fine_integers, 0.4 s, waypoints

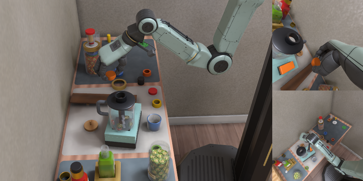R 572 123 228, 17 -25 -95, 86 51 2, 32, tips 19 30 148, 31 81 150, 8 81 149, -13 51 68. Base. Camera 337 1094 967, 11 -76 -64, -99 -13 -1
57153,12337,22805,14246,24776,-1918,3159,1905,3016,14847,3136,8059,14956,762,8112,14950,-1340,5131,6756,0,0,0

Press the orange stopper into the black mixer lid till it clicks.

53462,19938,26979,14256,24846,-1921,1718,2347,6950,13342,2834,6054,14276,701,6146,14158,-1338,5135,6748,9,0,-4
